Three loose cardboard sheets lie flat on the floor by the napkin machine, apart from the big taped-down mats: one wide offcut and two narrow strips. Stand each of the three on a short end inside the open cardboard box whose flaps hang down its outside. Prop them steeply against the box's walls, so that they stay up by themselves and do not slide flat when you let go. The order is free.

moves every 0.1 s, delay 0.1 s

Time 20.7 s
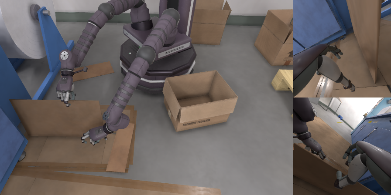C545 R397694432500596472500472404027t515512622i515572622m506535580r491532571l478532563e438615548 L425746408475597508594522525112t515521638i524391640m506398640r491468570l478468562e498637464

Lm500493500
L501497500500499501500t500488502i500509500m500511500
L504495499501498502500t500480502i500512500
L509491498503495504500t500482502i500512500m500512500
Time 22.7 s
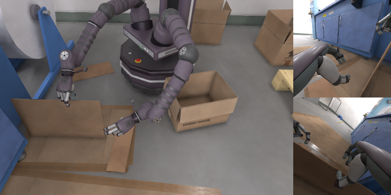C545 R397694432500596472500472404027t515512622i515572622m506535580r491532571l478532563e438615548 L447722413421561509538537584044t515488640i524429640m506429641r491468570l478468563e550631457

L506503528512487516500
L504505530512488516500
L503507531512488516500
L502507531512489515500
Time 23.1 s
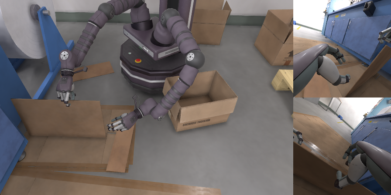C545 R397694432500596472500472404027t515512622i515572622m506535580r491532571l478532563e438615548 L449723422411545504519530593044t515488640i523429640m506429641r491468570l478468563e560641461

L502507530511489514500
L501506526509491512500
L500504520507493509500
L500502513504495506500
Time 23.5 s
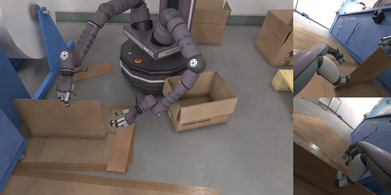C545 R397694432500596472500472404027t515512622i515572622m506535580r491532571l478532563e438615548 L449725431405530497504520598044t515488640i523429640m506429641r491468570l478468563e566652466

L500500507
L500500503501499502500
hold
hold
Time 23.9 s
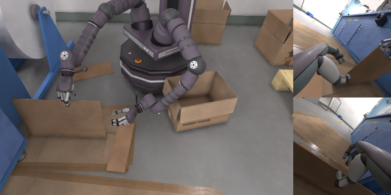C545 R397694432500596472500472404027t515512622i515572622m506535580r491532571l478532563e438615548 L449725433404526495500517599044t515488640i523429640m506429641r491468570l478468563e567657468

hold
L496500496500502500500t500499500
L490502493500503499500t500491499i500504499m500504499r500500498l500500499
L480504491500504499500t500496500i500504500m500504500r500500499l500500499
L472506493500504499500t500490499i500505500m500505499r500500499l500500499
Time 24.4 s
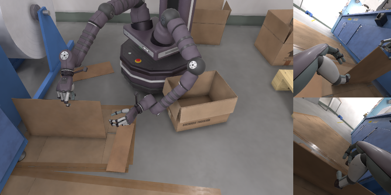C545 R397694432500596472500472404027t515512622i515572622m506535580r491532571l478532563e438615548 L448725432404526497501517599040t515485639i523430640m506430640r491468570l478468563e565656467

L466507496t500502501i500501501m500501501r500500501l500500501
L465508498l500500501
L467508500
L471507500t500501500
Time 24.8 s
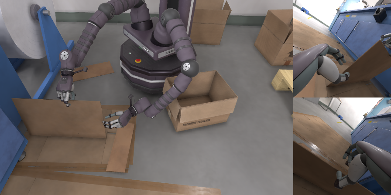C545 R397694432500596473500473404027t515512622i515572622m506535580r491532571l478532563e438615548 L436728431404527500505517598035t515483640i523433641m506433641r491468570l478468563e554660465

L478505500
L485503500
L492501500
hold
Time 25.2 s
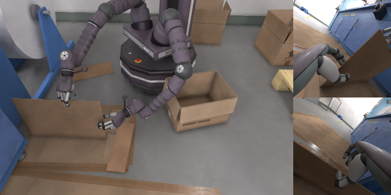C545 R397694432500596473500473404027t515512622i515572622m506535580r491532571l478532563e438615548 L429730431404527500505517598035t515483640i523433641m506433641r491468570l478468563e549663465

hold
hold
Lt500494500i500505500m500506500
hold
Lt500494500i500506500m500506500
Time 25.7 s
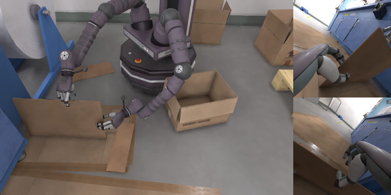C545 R397694432500596472500472404027t515512622i515572622m506535580r491532571l478532563e438615548 L428731431404527500505517598029t515480640i524436641m506436641r491468570l478468563e549663465

Lt500495500i500505500m500506500
Lt500495500i500505500m500506500
Lt500495500i500506500m500506500
Lt500495500i500506500m500506500
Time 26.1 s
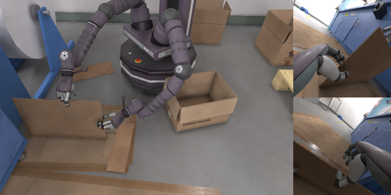C545 R397694432500596472500472404027t515512622i515572622m506535580r491532571l478532563e438615548 L428731431404527500505517598017t515474640i524442641m506443641r491468570l478468563e549663465

Lt500495500i500506500m500506500
Lt500495499i500506499m500506499
Lt500494499i500506499m500505499
Lt500498500i500505500m500501500
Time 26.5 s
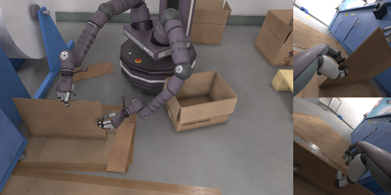C545 R397694432500596472500472404027t515512622i515572622m506535580r491532571l478532563e438615548 L428731431404527500505517598003t515468640i524450641m506451641r491468570l478468563e549663465

Lt501489497i499504498m500506497r500500498l500500498
Lt502476491i497509495m499511493r500500496l500500497
Lt503467485i496514492m499515490l500500497
Lt503469486r500500496l500500497
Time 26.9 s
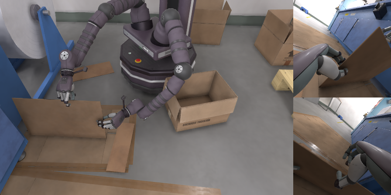C545 R397694432500596472500472404027t515512622i515572622m506535580r491532571l478532563e438615548 L428731431404527500505517598000t515466639i524452640m506452640r491468568l478468561e549663465

Lt503469486i496515492m497516491r500499496l500499497
Ll500499497
R501496503 Lr500499497l500499497
R501492508 Li494514493r500499497l500499497
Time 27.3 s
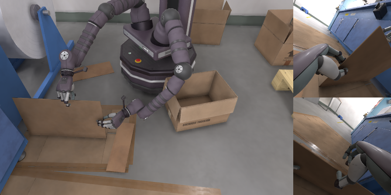C545 R397694432500596473500473404027t515512622i515572622m506535580r491532571l478532563e438615548 L428731431404527500505517598000t517465639i526453640m510453640r491467563l478467557e549663465

R501484516
R503475528 Lr500499497l500499498
R509472539500500501500e504433517
R517477546501501501500e512431518 Lt503469486r500498498l499499498
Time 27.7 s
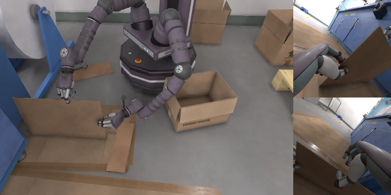C545 R397690436500596472500472404027t515512622i515572622m506535580r491532571l478532563e437606550 L428731431404527500505517598000t517465639i524452640m510453640r491466559l478466554e549663465

R525485550502501502500 L500495500
R528492551503502502500 L501490500499501498500
R528495550503502502500 L502478499499502495500e512482494
R526496545502502502500 L504463498499504492500e519467490
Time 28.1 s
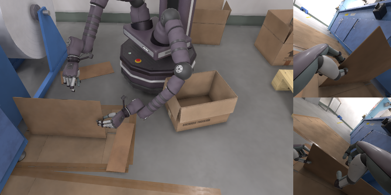C545 R404683454497596473499473404027t515512622i515572622m506535580r491532571l478532563e446580556 L428729431404528501506517598000t517465639i524452640m510453640r491464557l477465552e550661465

R521497537502502502500 L506448497499505489500
R516497527 L507436497499507486500
R509499517 L507430498498507484500m495517490l500499500
L507426499498508483500e511406488
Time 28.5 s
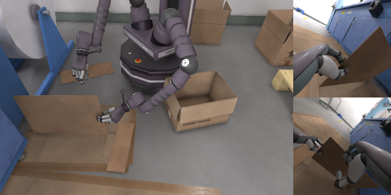C545 R411683466495597475497474403027t515512622i515572622m506535580r491532571l478532563e453572558 L431713430409540505513517598000t517465639i524452640m509453640r491464557l477465552e557641460

L507426499498508482500e506402496
R501499501 L508426498498508482500e499397504
L509426498498507481500e493393514
L512425498497506479500e486389525
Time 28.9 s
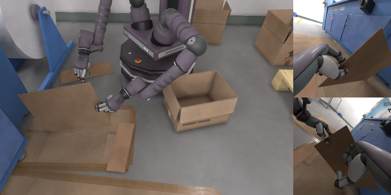C545 R412683467495597475497475403027t515512622i515572622m506535580r491532571l478532563e454572558 L433693429418556511523516596000t517465639i524452640m509453640r491464557l477464552e558616458

L513426498496505478500e478388538
L514427497495504477500e473394549
L515429496494503476500e472407555
L517434496494501476500
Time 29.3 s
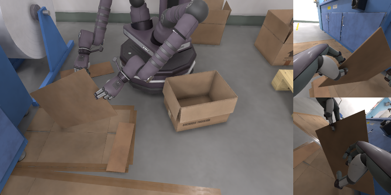C545 R412683467495597475497475403027t515512622i515572622m506535580r491532571l478532563e454572558 L439668428437577513534512593000t517465639i524452640m509453640r491464557l477464552e549571474

L517441496495499476500
L516449497495497477500
L516454497495496477500
L517457497495495478500
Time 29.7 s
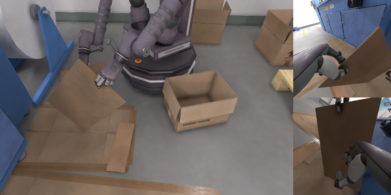C545 R412683467495597475497475403027t515512622i515572622m506535580r491532571l478532563e454572558 L445652427458590508536508593000t517465639i524452640m509453640r491464557l477464552e543555487

L518461496495493477500
L519465496496492477500
L518468496496491477500
L518471496497490477500
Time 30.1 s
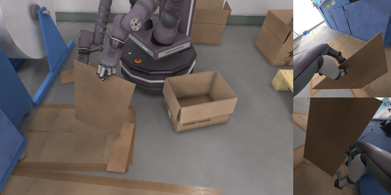C545 R412683467495597475497475403027t515512622i515572622m506535580r491532571l478532563e454572558 L452640426482598501531505595000t517465639i524452641m509453640r491464557l477464552e538547498

L518472497497489478500
L521472499497488478500
L525469503497487479500
L532463509496487481500
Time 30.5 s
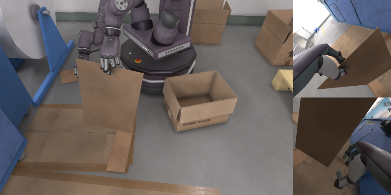C545 R412683467495597475497475403027t515512622i515572622m506535580r491532571l478532563e454572558 L461629424510599497518501598000t517465639i524452640m509453640r491464557l477464552e534546500

L537457516495487485500
L540452522494488490500
L542451526494489493500
L542451528494490495500t503469486i496514493m496518490
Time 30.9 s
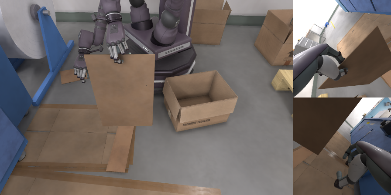C545 R412683467495597475497475403027t515512622i515572622m506535580r491532571l478532563e454572558 L474615429526596494503506600000t517465639i524452640m509453640r491464557l477464552e539542507

L542452529494490497500
L541452530494491497500m497516491
L541452530494491497500m500513493
L541452530494491497500m499514491
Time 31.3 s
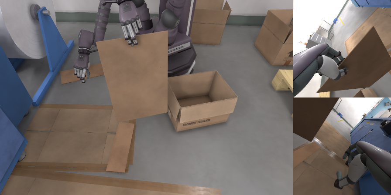C545 R412683467495597475497475403027t515512622i515572622m506535580r491532571l478532563e454572558 L487600437530595490493512599000t517465639i524452641m506454640r491464557l477464552e547540516

L542452530494491497500m498516490
L543452529494491498500m500514491
L546454528495492498500m501513492
L549457527496492498500t503469486i496515492m503510494
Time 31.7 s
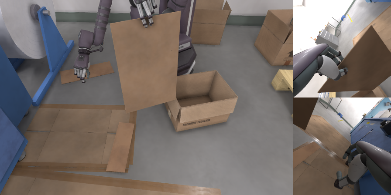C545 R412683467495597475497475403027t515512622i515572622m506535580r491532571l478532563e454572558 L503583447533593487482520596000t517465639i524451641m501455640r491464557l477464552e560539531

L553462526497493498500
L557468524498493499500t501470487m501513493
L561474521499494500500
L565481518501496501500i495516492m499515491
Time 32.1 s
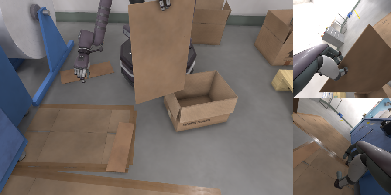C545 R412683467495597475497475403027t515512622i515572622m506535580r491532571l478532563e454572558 L521571455535592486474524594000t518464639i525451641m507453641r491464557l477464552e570542543

L567487515503497501500t500470487m496517490
L569494513504499502500m498515490e528519535
L569501510505500502500m500514491
L570507507506501503500t499470487m496516490
